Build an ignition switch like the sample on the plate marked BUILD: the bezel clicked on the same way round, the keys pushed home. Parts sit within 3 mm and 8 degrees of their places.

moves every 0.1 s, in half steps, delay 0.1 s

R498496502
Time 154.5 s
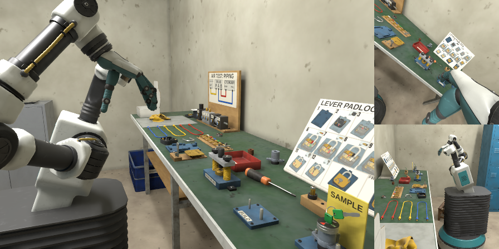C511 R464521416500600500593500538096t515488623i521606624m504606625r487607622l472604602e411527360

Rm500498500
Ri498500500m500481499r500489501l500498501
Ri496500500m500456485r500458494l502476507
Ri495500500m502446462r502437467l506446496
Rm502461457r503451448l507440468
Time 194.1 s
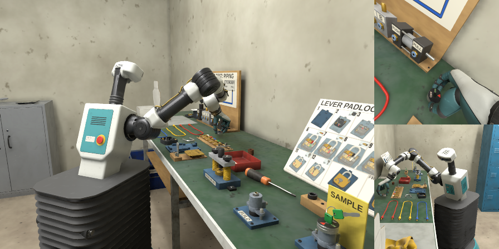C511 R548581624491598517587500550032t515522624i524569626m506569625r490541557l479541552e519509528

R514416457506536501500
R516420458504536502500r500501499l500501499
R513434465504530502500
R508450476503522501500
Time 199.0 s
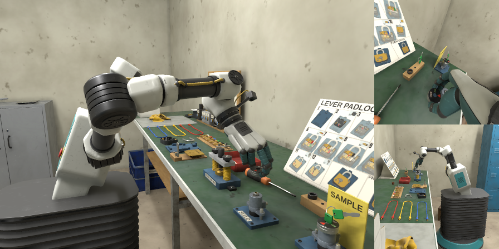C511 R548565417526596513538503408032t515522624i524569626m506569625r490542556l478542551e459516389

R476494458498538491500
R477492461498538491500
R477494463498538489500
R476498465498536489500
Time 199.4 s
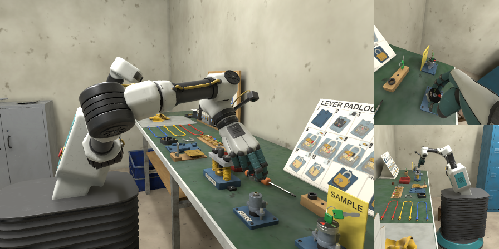C511 R544564409534594505514500401032t515522624i524569626m506569625r490542556l478542551e459520386

R481510474500528492500
R487522483499518496500
R493526495
R496520499
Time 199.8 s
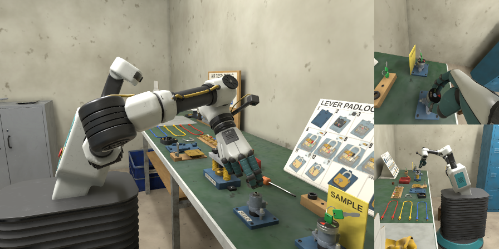C511 R542568405538593500500500400032t515522624i524569626m506569625r490542556l478542551e460527383

R498508502
R498502502
R498500502
hold
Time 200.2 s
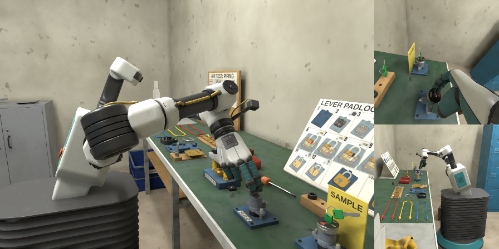C511 R542570405538593499500499400032t515522624i524569626m506569625r490542556l478542551e461529382

hold
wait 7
R500502500498502500500
R502506500496502499500
R502508500t500511498i499493498r500501500
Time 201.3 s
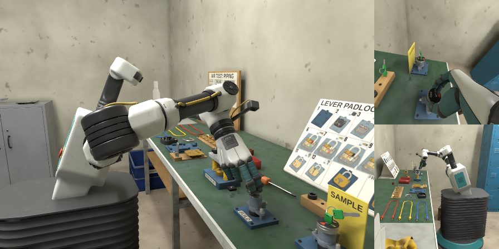C511 R542571405538593499499499400032t515522624i524569626m506569625r490542556l478542551e462529383

R500504500
R498504500
R498502502
hold
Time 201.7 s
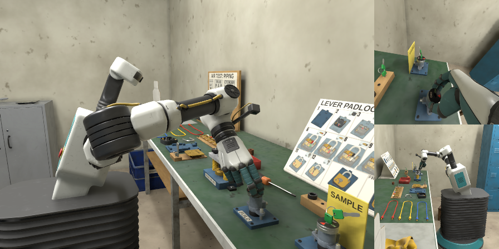C511 R542572404538593498499498400032t515522624i524568625m506569625r490543556l478542551e462531382

R500498502
R502498500
R504498501500500502500
R502496500499500506500
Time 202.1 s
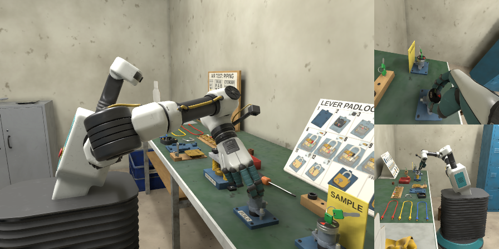C511 R543573404538593498499498400032t514522624i524568625m506569625r490543556l478542551e462529383

R502496502500500510500
R502498502501500515500
R504498501500500518500
R502498500500498522500
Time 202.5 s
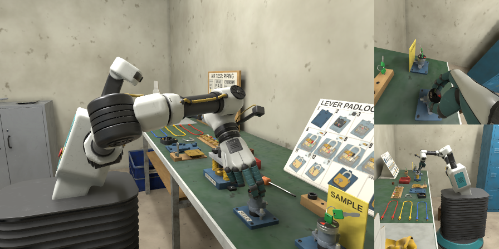C511 R543573404531595498499498400032t514522624i524568625m506569625r490543556l478542551e464521388

R502498500500498520500
R502498502501500516500
R500498502500500512500
R498500502
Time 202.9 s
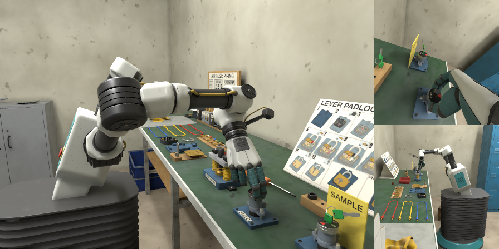C511 R544574404517599498500498400032t514522624i524568625m506569625r490543556l478542551e467515393

hold
Rt502511498
R498498502
hold
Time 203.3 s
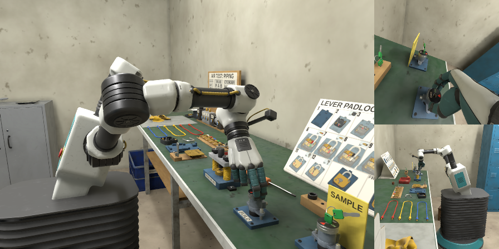C511 R544574404516599498500497400032t515522624i524568625m506569625r490543556l478542551e467515393

R498498502
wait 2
Rt501506499i499497499m500497499
Rt499500500i500499500m500500501
Rt500498500i500502500m500502500
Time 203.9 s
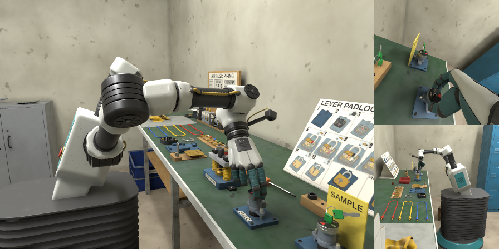C511 R544574404516599498500497400032t515522624i524569625m506569625r490543556l478542551e467515393

Rt500496500i500504500m500504500
Rt500494500i500508500m500507500r500499502l500499501
Ri500507500m500506500r500498504l500500503
Rt500498500r500499503l500499503
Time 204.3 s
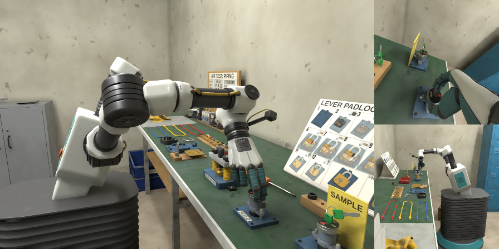C511 R544575404516599498500497400046t515516624i524576625m506576626r490542558l478541552e467515393

Ri500501500r500499506l501498506
Rt500501500r500499505
Rr500499505l500500503
R498492502r500500502l500500502
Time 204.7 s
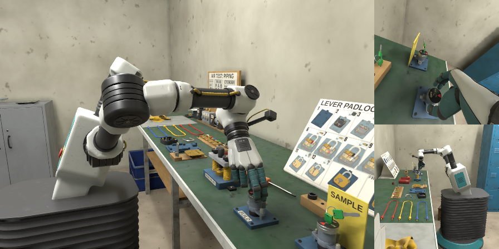C511 R544575404516599497500497400047t515516624i524577625m506577625r490540564l479539558e467515393

R498482502r500500501
R498476500r500500501
R496476499
R496482501
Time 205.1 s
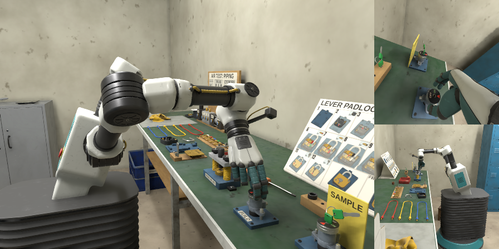C511 R544572404516599497500497400046t515516624i524577625m506577625r490540566l478539559e466513394

R498488502
hold
hold
hold
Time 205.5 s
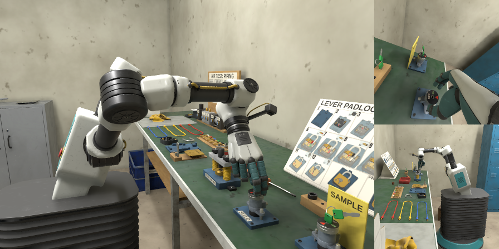C511 R544571404516599497500497400046t515516624i524577625m506578625r490540566l478539559e466513394

R498496502500496502500t500505500i500495500m500495500
R498496502501490504500
R498496502501484504500t500505500i500495500m500495500
R498496502501482504500t500504500i500495500m500495500
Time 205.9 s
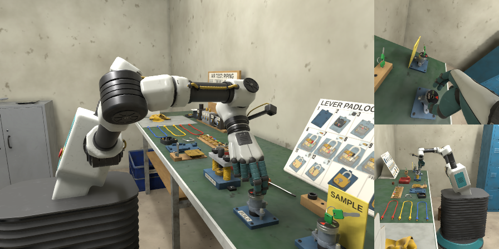C511 R544571405514599499506498400037t515521624i524572625m506573625r490540566l478539559e465514393

R500496502499478506500t500504500i500495500m500495500
R500496502498476508500t500504500i500495500m500495500
R500496502498476508500t500505500i500495500m500495500
R498496502500476508500t500505500i500495500m500495500
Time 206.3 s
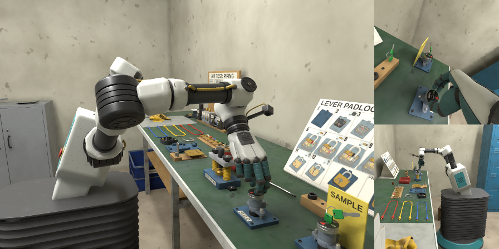C511 R544570405509600500521498402025t515526625i524566626m506566625r490540566l478539559e464516391

R500496502500476508500t500505500i500494500m500495500
R500496502501476506500t500505500i500494500m500495500
R499494504499480506500t500505500i500494500m500495500
R497496504499482506500t500505500i500494500m500495500
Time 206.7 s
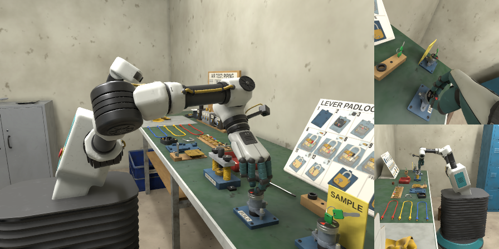C511 R544571405504600501536500407012t515532625i524559626m506560626r490540566l478539559e463519388

R498494502499486504500t500505500i500494500m500494500
R498498502502490502500t500505500i499494500m500494500
R498504502500494502500t500505500i499495500m500494500
R498510502t500505500
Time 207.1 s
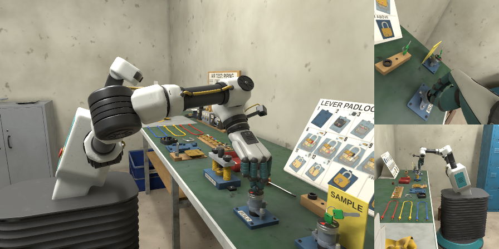C511 R544571405502600502543501410000t515538625i524552626m506552626r490540566l478539559e463521387

R498514502t500505499
R498518502t500505498i500497499m500497499r500500499
R500524502t500509497i499496498m500496498r500500498l501500498
R500528502t501513495i499494497m499494497r500500497
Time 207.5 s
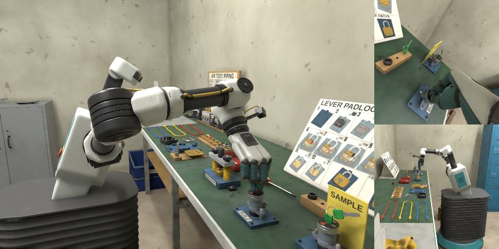C511 R544572405502600501543500410000t516540624i524550626m507550625r490540565l479539559e463522387

R500528502r500500497l501500497
Rr500500497
Rt500512496i498494498r500500497l500500498
Rm500498499r500500497l500500498
